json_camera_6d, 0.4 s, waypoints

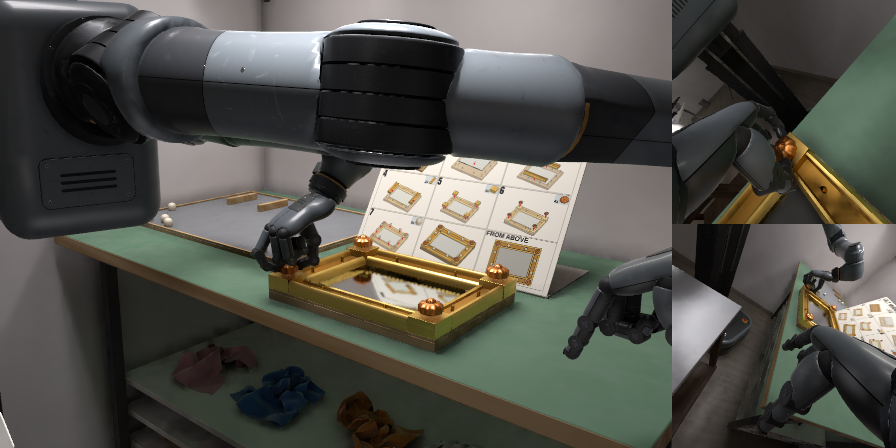R 291 137 644, -2 97 24, -62 -21 75, 71, tips 17 -13 122, 29 105 124, 6 43 75, -13 40 67. L -77 79 1083, -2 97 25, 85 -12 52, 16, tips 17 -25 107, 26 -69 108, 6 -45 63, -14 -43 56. Base. Camera 393, 1 -97 -25
{"right": {"position": [0.291, 0.137, 0.644], "rotation": [-0.781, 0.135, -0.610, -0.625, -0.205, 0.753], "gripper": 0.071, "thumb": [0.017, -0.013, 0.122], "index": [0.029, 0.105, 0.124], "middle": [0.006, 0.043, 0.075], "ring": [-0.013, 0.040, 0.067]}, "left": {"position": [-0.077, 0.079, 1.083], "rotation": [-0.531, -0.218, 0.819, 0.847, -0.117, 0.518], "gripper": 0.016, "thumb": [0.017, -0.025, 0.107], "index": [0.026, -0.069, 0.108], "middle": [0.006, -0.045, 0.063], "ring": [-0.014, -0.043, 0.056]}, "base": [0.000, 0.000, 0.000]}

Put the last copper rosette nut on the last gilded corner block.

{"right": {"position": [0.291, 0.137, 0.644], "rotation": [-0.780, 0.135, -0.610, -0.625, -0.205, 0.753], "gripper": 0.070, "thumb": [0.017, -0.013, 0.122], "index": [0.029, 0.105, 0.124], "middle": [0.006, 0.043, 0.075], "ring": [-0.013, 0.040, 0.067]}, "left": {"position": [-0.077, 0.062, 1.079], "rotation": [-0.535, -0.217, 0.817, 0.845, -0.117, 0.522], "gripper": 0.021, "thumb": [0.017, -0.021, 0.108], "index": [0.026, -0.073, 0.109], "middle": [0.006, -0.045, 0.063], "ring": [-0.013, -0.042, 0.057]}, "base": [0.000, 0.000, 0.000]}
